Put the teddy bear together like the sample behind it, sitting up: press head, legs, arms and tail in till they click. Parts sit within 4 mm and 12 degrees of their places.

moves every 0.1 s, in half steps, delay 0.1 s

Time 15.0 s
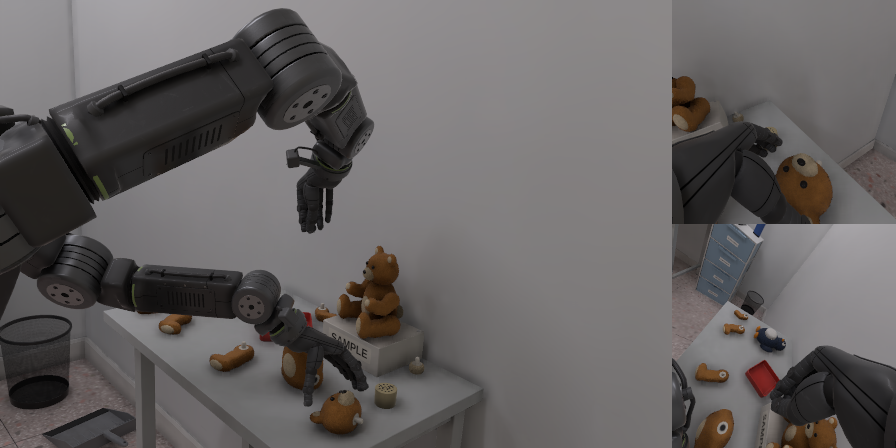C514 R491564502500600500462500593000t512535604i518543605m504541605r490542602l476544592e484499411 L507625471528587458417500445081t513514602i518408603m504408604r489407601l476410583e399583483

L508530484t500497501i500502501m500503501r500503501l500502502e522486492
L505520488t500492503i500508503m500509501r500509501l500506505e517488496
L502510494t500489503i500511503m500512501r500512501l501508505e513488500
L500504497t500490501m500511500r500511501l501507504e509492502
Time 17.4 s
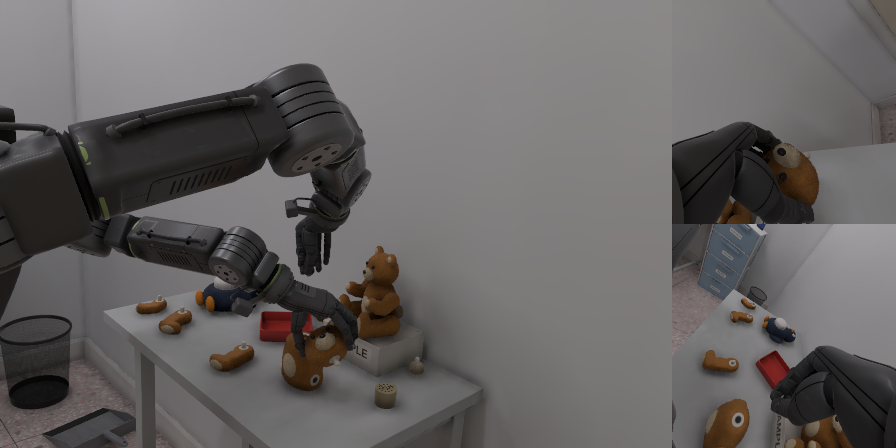C514 R491583501500600500462500593000t512535604i518543605m504541605r490542602l476544592e489512412 L500604473528594519404526511062t514497605i517423606m503421605r489426602l477425592e398569500

L446482515576550505500
L448488525576550508500
L454492537575548510500t499456489m502517498
L462496552576548511500
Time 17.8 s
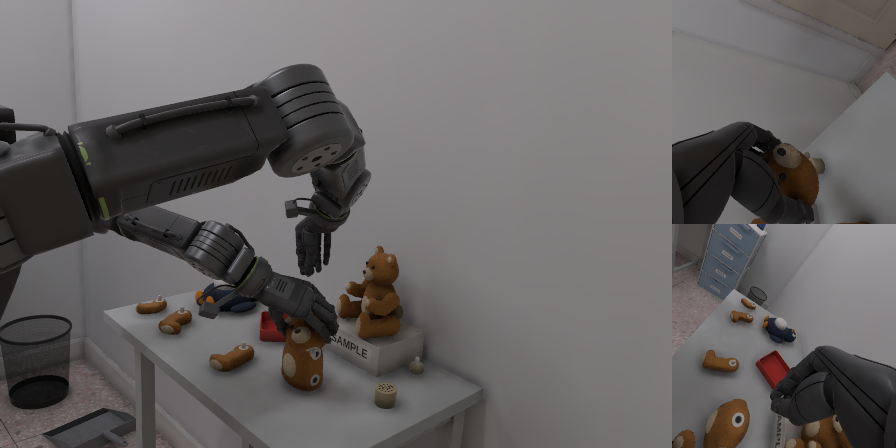C514 R491583501500600500462500593000t512535604i518543605m504541605r490542602l476544592e489512412 L492601477535581547412512545062t514497605i517423606m503421605r489426602l477425592e395561508

L476498571575546513500
L488500584572544513500l500502501
R498498499 L499500590564540514500
L504500589554534513500
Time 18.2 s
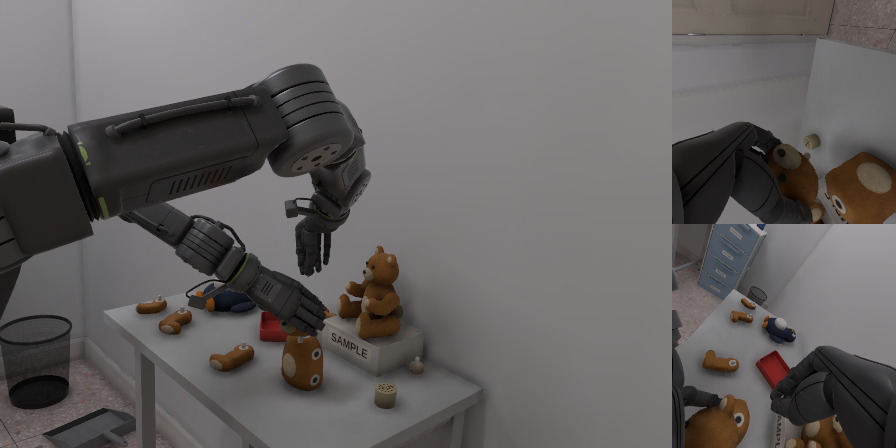C514 R491583501500600500462500593000t512535604i518543605m504541605r490542602l476544592e489512412 L489600488545560566426484565062t512497605i518424606m503421605r489426602l477426592e393552514

L507498573541524510500e501450511
L508498556528516507500
L506496534
L503496515507504501500
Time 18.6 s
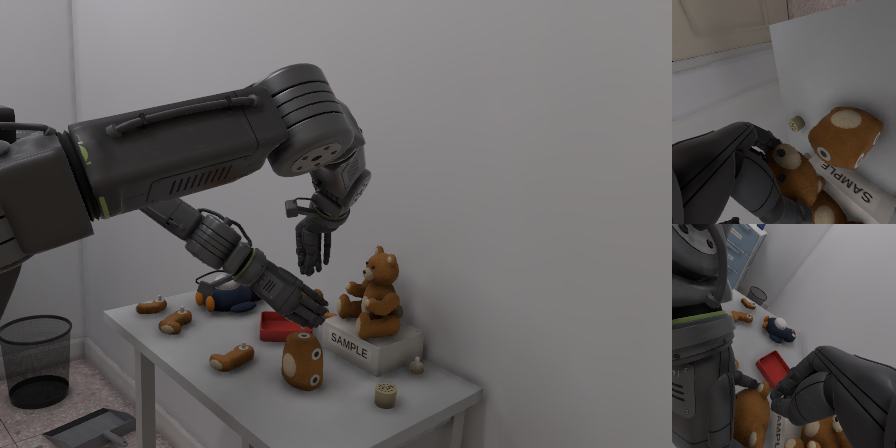C514 R491583502500600500462500593000t512535604i518543605m504541605r490542602l476544592e489512412 L491600500552547571437465569062t512497605i518424606m503421605r489426602l477426592e392544516

hold
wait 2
Ri500498499 Lt502456489l499501500
hold
L500500497
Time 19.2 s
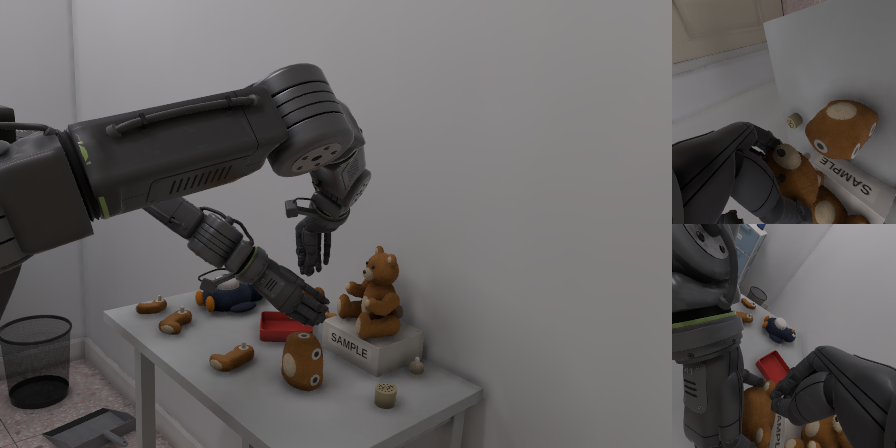C514 R491583501500600500462500593000t512535604i518543605m504541605r490542602l476544592e489512412 L491600501553546572438463569062t512497605i518424606m503421605r489426602l477426592e392543516

hold
hold
hold
R498510499 L497506497503500500500
R498524499 L496512499503502500500
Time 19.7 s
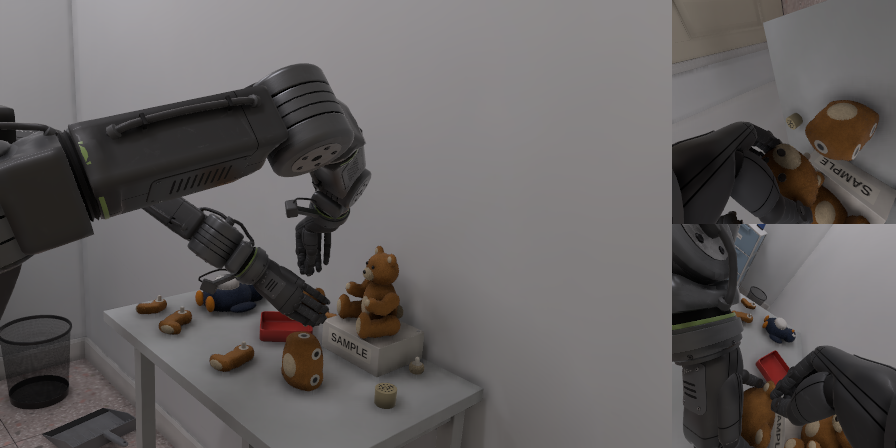C514 R491583501500600500462500593000t512535604i518543605m504541605r490542602l476544592e489512412 L491600501553546572438463569062t512497605i518424606m503421605r489426602l476426592e392543516

R498540499 L496520499504502498500
R498548499i500497499 L496524502504502498500
R498548499 L496524502
R497540497 L497520500
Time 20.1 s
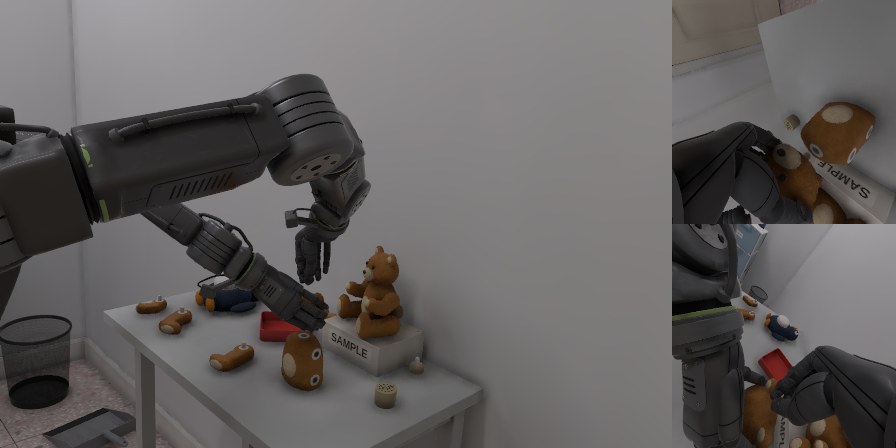C514 R491588502500600500462500593000t512535604i518543605m504541605r490542602l476544592e489515413 L491603501554544572438463569062t512497605i518424606m503421605r489426602l476426592e392545516

R497534497 L498518499
R497528497 L498516499
R498528499t500503499 L498514499
R498526499 L498514499
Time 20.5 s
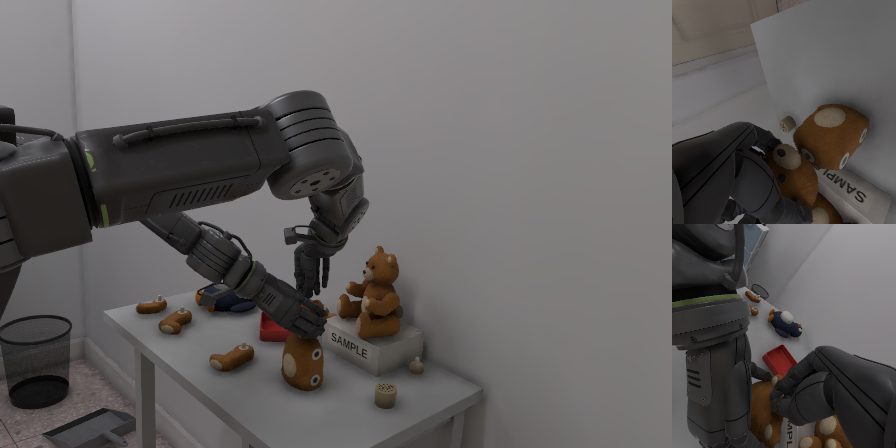C514 R491594502500600500462500593000t512535604i519542605m504541605r490542602l476544592e489519414 L491606502554543572438462569062t512497605i518424606m503421605r489426602l476426592e392547515

R498526499t501503499i499497499 L498514499t504455489i499523498
R500528497
R500530497t500503499 L498506499
R503530497
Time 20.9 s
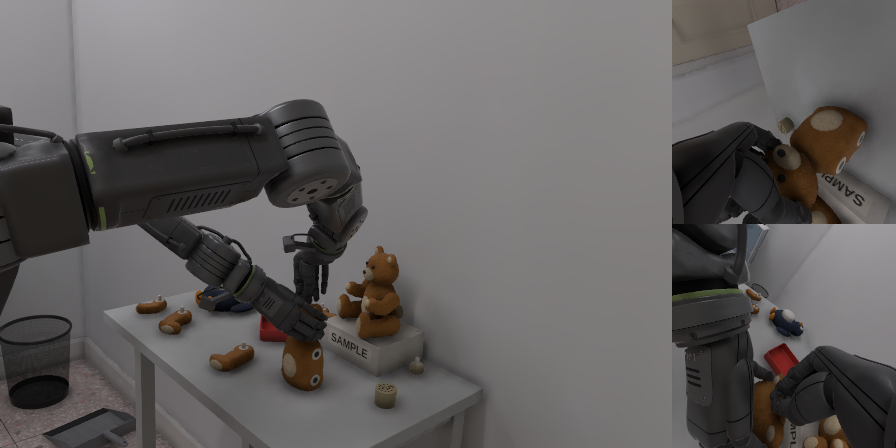C514 R491597502500600501462499593000t512535604i518542605m504540604r490542602l476544592e489521415 L491608502554543572438462569062t512497605i518424606m503421605r489426602l476426592e392549515

hold
R501522493i500499500
R502510494t502518492i499491496m500498499
R501496496t505532482i498484492m500494497
